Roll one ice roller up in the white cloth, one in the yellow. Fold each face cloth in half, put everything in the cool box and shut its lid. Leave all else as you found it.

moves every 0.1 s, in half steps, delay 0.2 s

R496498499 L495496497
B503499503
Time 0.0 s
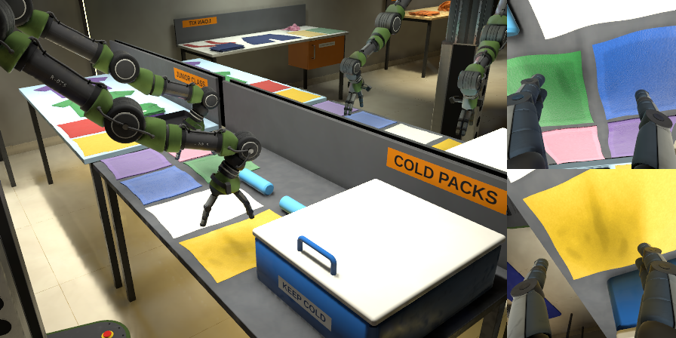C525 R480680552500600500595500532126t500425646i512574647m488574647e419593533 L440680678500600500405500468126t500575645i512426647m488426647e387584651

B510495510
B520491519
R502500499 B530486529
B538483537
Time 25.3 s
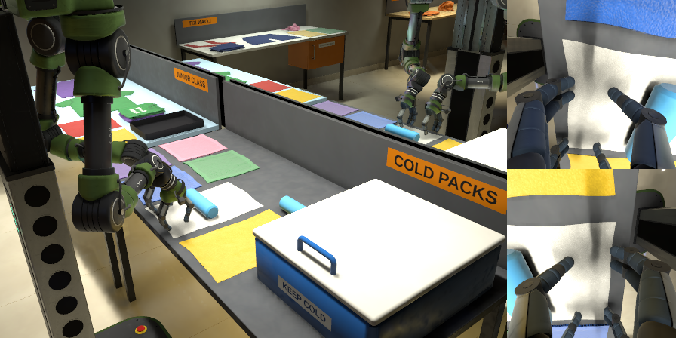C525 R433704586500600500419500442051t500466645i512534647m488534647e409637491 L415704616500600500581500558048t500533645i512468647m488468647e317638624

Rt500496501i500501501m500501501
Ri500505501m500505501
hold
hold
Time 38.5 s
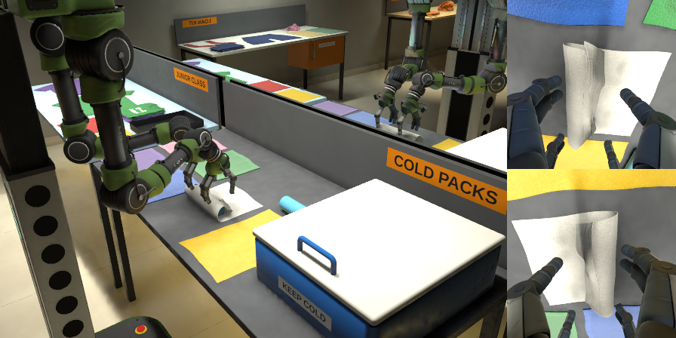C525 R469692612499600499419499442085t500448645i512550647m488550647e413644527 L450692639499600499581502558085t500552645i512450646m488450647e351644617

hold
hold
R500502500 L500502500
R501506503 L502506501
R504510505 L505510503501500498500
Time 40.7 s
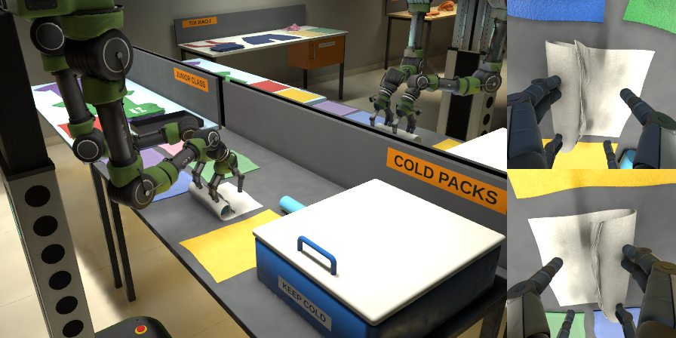C525 R476694617500600500419500442086t500448645i512552646m488552647e417643533 L458694645500600500581500559086t500552645i512448646m488448646e359643619

R531504523i500497500m500497500 L531504523i500503501m500504501
R531506523i500497500 L531506523m500505501
R530506520i500497501 L529506522i500503501
R528506519m500499501 L527506521i500502501
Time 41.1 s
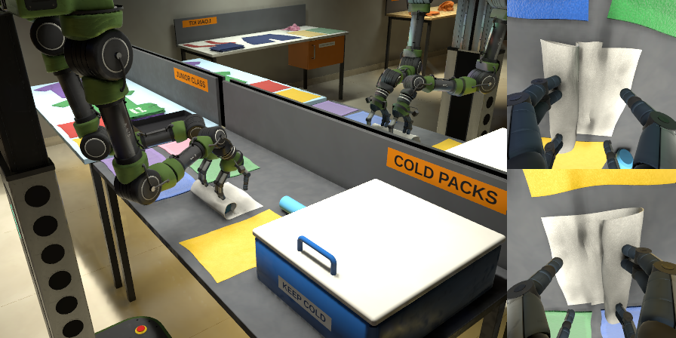C525 R481693621499600500419499442085t500448645i512551646m488551646e420643538 L464693648499600500581501559085t500552645i512449646m488449646e365642620

R526506518 L525506520
R526508518 L525506520m500501501
R525508517 L525506520m500499500
R518504513i500501500m500501500 L518502513m500498500
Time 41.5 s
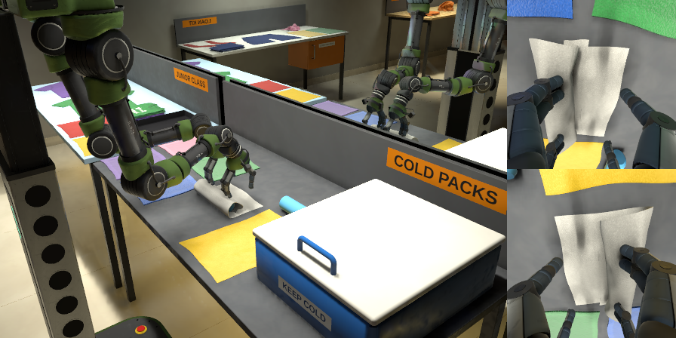C525 R486694625500600500419500442083t500448645i512548647m488548647e424642542 L468694652499600500581501559082t500552645i512452647m488452647e370641622

Rm500501500 Li500499500
Ri500502500m500501500 Li500498499
L498498499
Rm500501500
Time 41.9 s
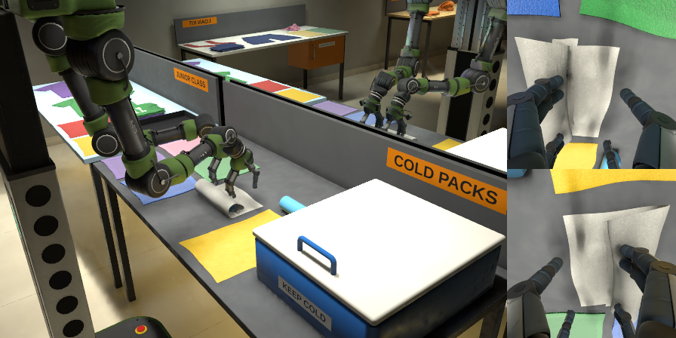C525 R489695627500600500419500442084t500448645i512549647m488549647e426641545 L471695654500600500581500559083t500552645i512451647m488451647e373641623

Lm500499500
R497494498 L497494498
R491482495 L491484495500502500500
R486474489 L483476490
R477472484 L477474484
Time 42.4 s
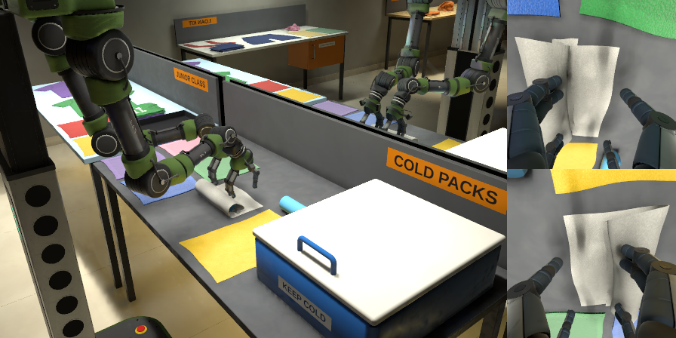C525 R489695627500600500419500442085t500448645i512550647m488550647e426641545 L471695654500600500581500559084t500552645i512450646m488450647e373641623

R469478477 L468480479
R461488472 L461488472498500499500
R459500471 L459500471
R462510473 L462508473
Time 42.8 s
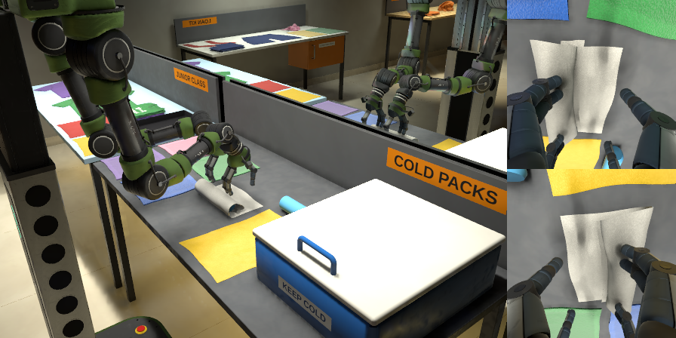C525 R486691625500600500419501442085t500448645i512550647m488550647e424642543 L469691652500600500581500558085t500552645i512450646m488450647e370641622

R471518478 L470518480
R479526485 L479526485
R486526492 L487526490
hold
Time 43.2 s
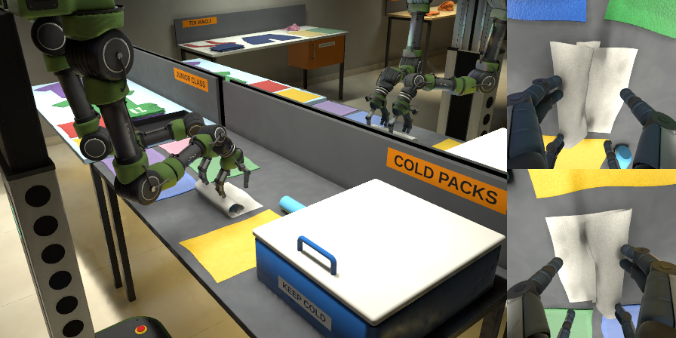C525 R481692621501600500419501442085t500448645i512550647m488550647e420643537 L463692648501600500581500558085t500552645i512450646m488450647e364643620

R497508498 L497510498
hold
hold
hold
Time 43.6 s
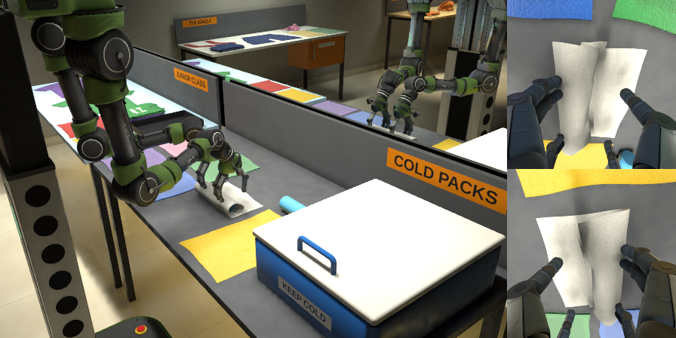C525 R479695620500600500419500442085t500448645i512550647m488550647e419643536 L461695647500600500581500558085t500552645i512450646m488450647e362643619

R500500500 L500498500
R509496505 L508496507
R516494512 L516494512
R525492517 L524496519
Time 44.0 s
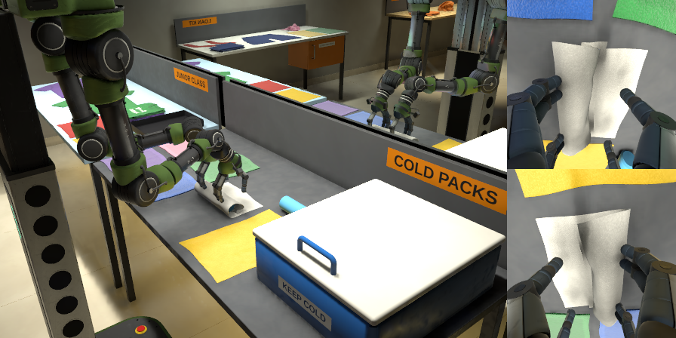C525 R479695620500600500419500442085t500448645i512550647m488550647e419643536 L461695647500600500581500558085t500552645i512449646m488449647e362643619

R528496519 L528496519m500502499
R530498520 L530498520
R529498522 L530498520m500503500
R529500522500500500500 L531498523
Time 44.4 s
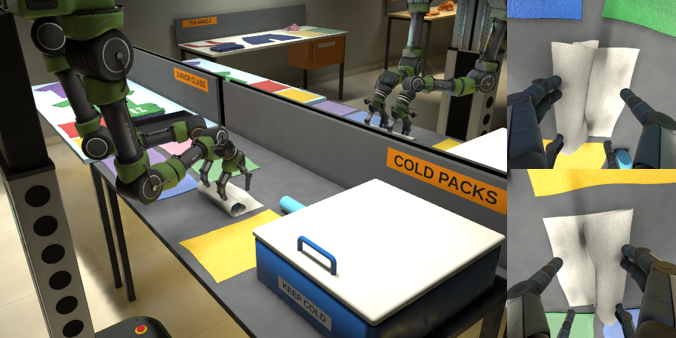C525 R483694622500600500419500442085t500448645i512551647m488551647e421643539 L465695649500600499581500558086t500552645i512449646m488449646e366642620

R531500523 L531500523i500501501
R532502521i500498499 L532500524m500503501
R533502522m500499500 L532502524
R533504522 L533504522i500502501m500504501
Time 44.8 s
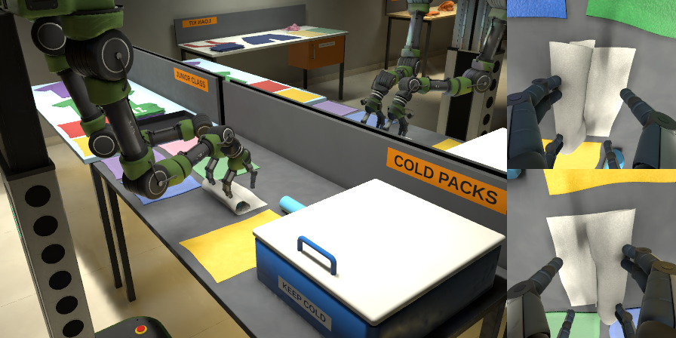C525 R488694626500600500419500442086t500448645i512552647m488551647e425641544 L470694653500600499581501558086t500552645i512449646m488448646e371641622

R532504524i500497500m500498500 L532504521
R531506523i500497501 L531506523i500503500m500505500
R531506523m500497500 L531506523i500504500
R531508523 L532508524m500506500
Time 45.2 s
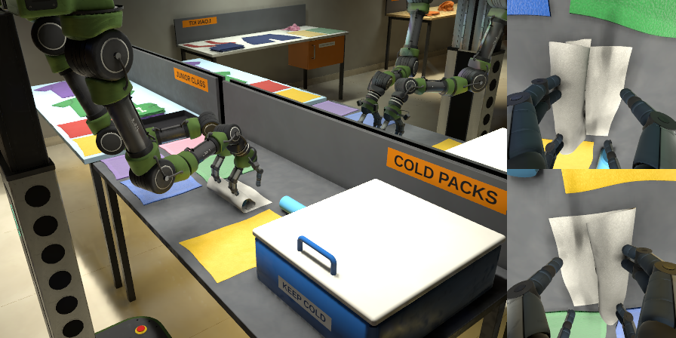C525 R493694629499600500419499442086t500448645i512551646m488552646e429640549 L475694656499600499581501558087t500552645i512448647m488448646e377639624

R532508521i500496501 L531508523i500504500m500506501
R530508520m500496501 L532508521
R528508519i500496501 L528508519
R520504514m500498501 L520504514
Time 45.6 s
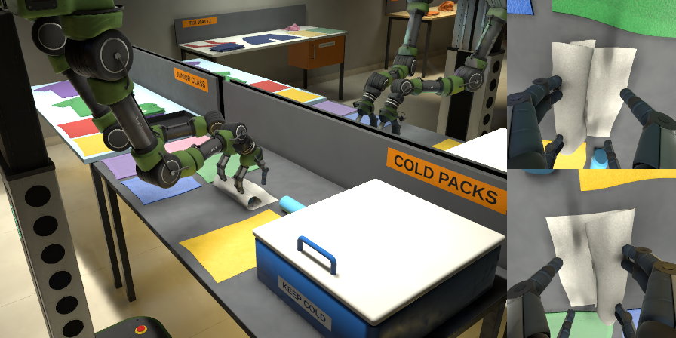C525 R498695633499600499419499442086t500448645i512551646m488551646e433638553 L480695660499600499581501558084t500552645i512450646m488450646e383637626

R510502506i500497501 Li500501501m500503501
Rm500501500 Li500500501
Lm500502501
hold
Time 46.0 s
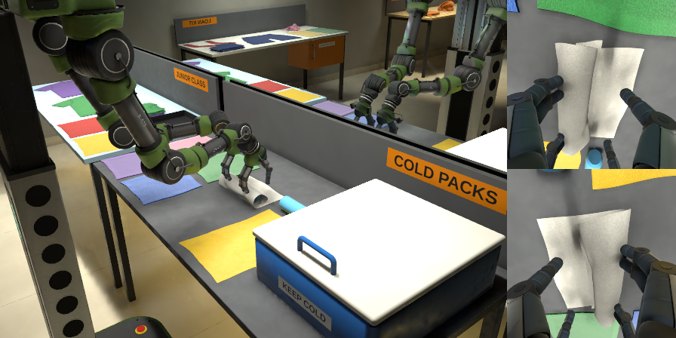C525 R501696635500600500419499442084t500448645i512550647m488549647e435636556 L483695663500600499581501558083t500552645i512451647m488451647e386636628

Ri500498500 Li500499500
L498502499m500502500
R498498499e500510500 L498500499e498510499
Re500520500 Lm500502500e498522499
Ri500499500e502532501 Le498534499
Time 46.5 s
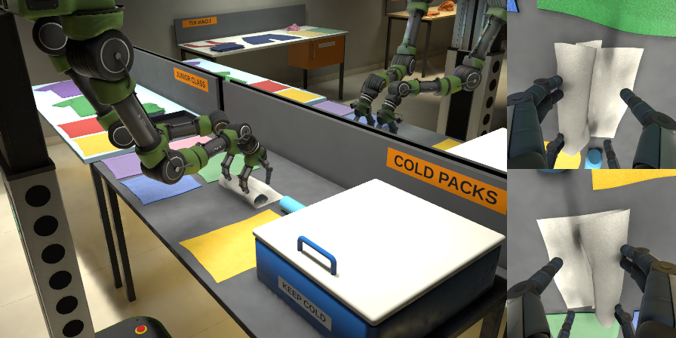C525 R501696635500600500419500442084t500448645i512549647m488550647e435636556 L484695663500600499581500558084t500552645i512450647m488451647e386636628

Re501540503 Lm500501500e500542500
R500500500e502542504 Li500499500e500544500
Re502542504 L498502499e502544501
Re504536505 Le502536501
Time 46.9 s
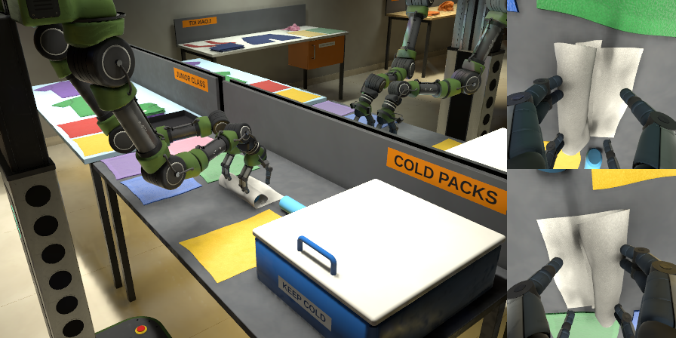C525 R501696635500600500419500442084t500448645i512549647m488550647e435640556 L484695663500600499581500558084t500552645i512450647m488450647e386640628

Ri500500501 L498502499
R498500499
Li500500499
Ri500499500
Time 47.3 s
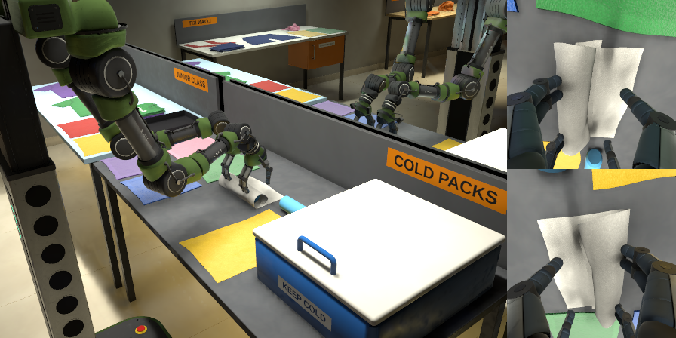C525 R502696635500600500419500442085t500448645i512550647m488550647e435647556 L484695663500600499581500558085t500552645i512449647m488450647e386646628

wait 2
R497490501503500495500 L498492499506500494500
R497480501509500489500 L497482498509500489500
R497472501512500484500i500499499 L497476498514500485500i500500501
R497470498513500482500 L495474497513500482500m500501500
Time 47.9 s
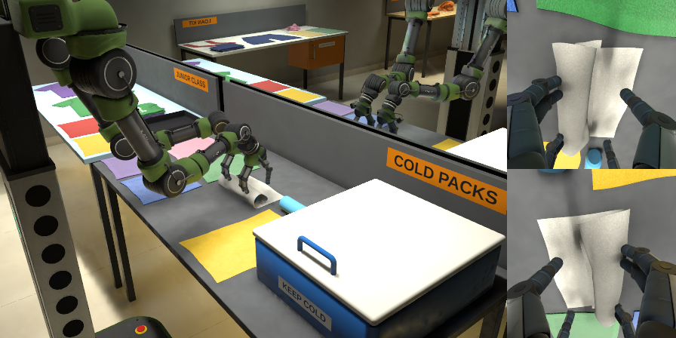C525 R501695635501600501419501442085t500448645i512550647m488550647e435647556 L484695663501600500581499558085t500552645i512449646m488450647e386646628

R498476499509500485500i500501500 L497478498511500486500m500499500
R502486501506500490500i500501500 L500486500509500489500
R510498506 L509498505
R516506512 L516506512
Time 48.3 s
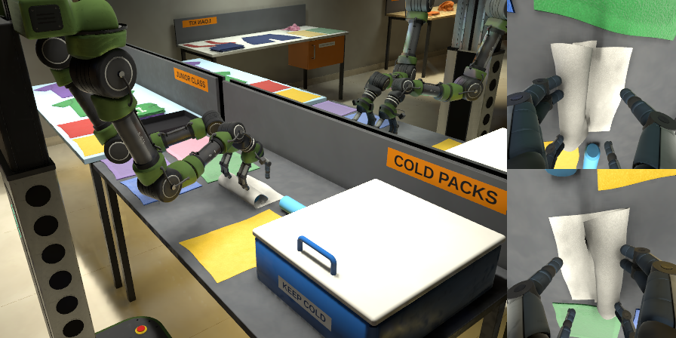C525 R501691636510599507419512442085t500448645i512550646m488550647e432649552 L483691663510599507581488558084t500552645i512449647m488451647e381649626

R514506511 L514506511
L509504508
R502500501
Li500501500
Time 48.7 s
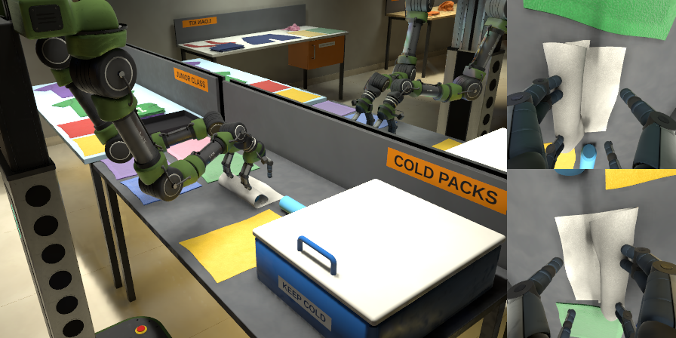C525 R504692637511599507419513442085t500448645i512550647m488550647e432649553 L486692664511599509581486558085t500552645i512449647m488450647e382648626

hold
hold
R500502500
R500504500 Li500502500m500501500
R500506500 L498504499
